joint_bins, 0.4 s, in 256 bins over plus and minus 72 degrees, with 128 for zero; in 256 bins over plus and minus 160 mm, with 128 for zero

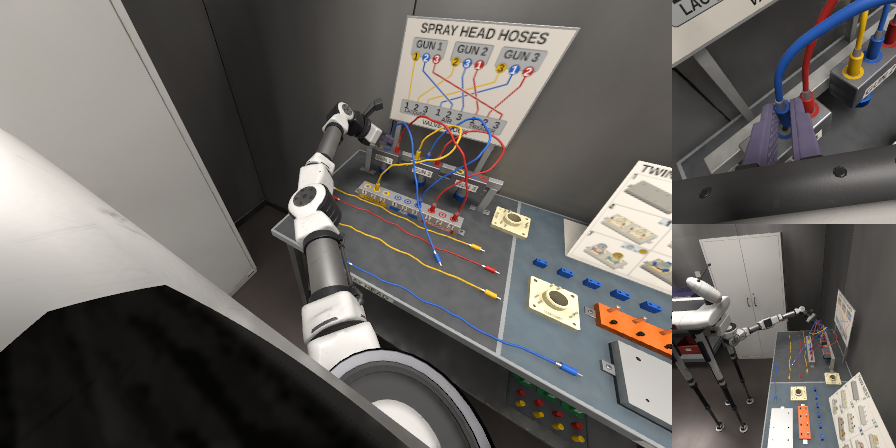R joints -50 85 66 35 62 63 60, 986 293 197, 73 -48 -49, -55 -84 1, 13. Torso joints 666. Base. Camera 237 42 596, 56 36 -75, 53 -85 0

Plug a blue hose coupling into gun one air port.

132 129 127 120 127 129 133 1 128 128 128 128
